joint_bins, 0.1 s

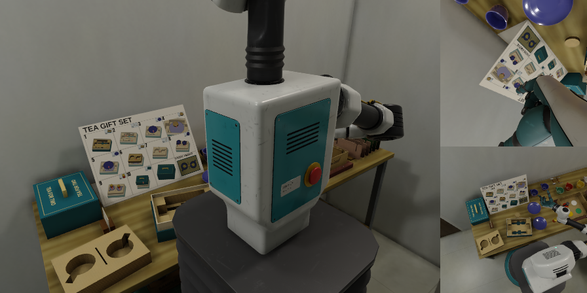R joints -25 68 129 -15 -16 -92, 474 -290 323, 89 20 40, 33 32 -89, 72, tips 15 -12 123, 15 106 124, 6 44 75, -10 40 66, -21 39 60. Torso joints 374. Base. Camera -373 378 673, 72 -55 -43, -62 -79 -3

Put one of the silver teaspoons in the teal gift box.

124 120 128 139 121 134 190 128 128 128 128 128 128 128 128 128 128 128 128 128 128 128 129 128 128 128
